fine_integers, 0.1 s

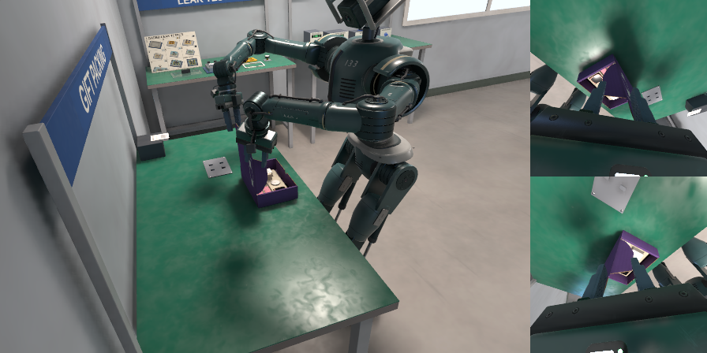R 488 -124 207, -1 32 -95, -76 -62 -20, 44. L 487 154 205, 0 -32 -95, 76 -62 21, 44. Base. Camera 717 1051 718, -23 -82 -53, -95 31 -6
48765,-12357,20733,-25898,11814,2098,4360,48718,15402,20535,25822,11797,-1947,4418,0,0,0

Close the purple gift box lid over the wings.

48964,-12558,20601,-25403,12434,2134,4360,48994,15559,20524,25263,12369,-2060,4418,-4,-4,-3
